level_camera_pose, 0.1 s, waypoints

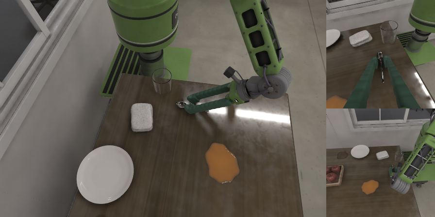R 82 714 425, -68 70 21, 30 0 95, 24. Camera 742, -4 87 49, 100 5 0
R521679356432570521530500595024

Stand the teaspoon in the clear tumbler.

R521680356
